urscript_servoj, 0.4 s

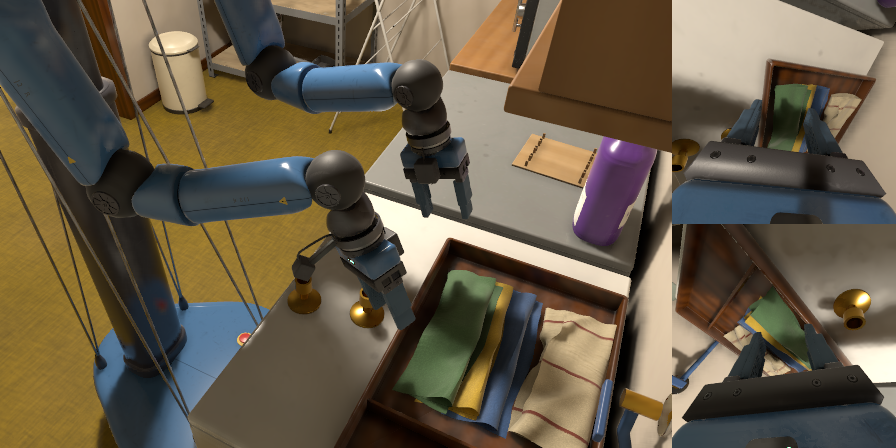R joints -13 14 94 -5 -85 -46, 597 -111 975, 40 1 -92, -78 52 -34, 56. L joints -13 18 93 -4 -92 -78, 603 114 996, 33 0 -94, 94 0 33, 60. Torso joints 795. Base. Camera 760 -614 1610, -33 66 -67, 89 45 0
servoj([-0.2329, 0.2509, 1.6351, -0.0796, -1.4789, -0.8011]) # right
rq_move(104) # right
servoj([-0.2212, 0.3206, 1.6215, -0.0702, -1.6071, -1.3690]) # left
rq_move(93) # left
set_torso([0.795])
set_base([0.000, 0.000, 0.0000])

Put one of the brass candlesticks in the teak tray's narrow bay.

servoj([-0.2985, 0.1745, 1.7254, -0.1338, -1.4578, -0.4444]) # right
servoj([-0.1933, 0.2276, 1.7926, -0.0643, -1.6786, -1.4011]) # left
set_base([0.000, 0.000, -0.0001])
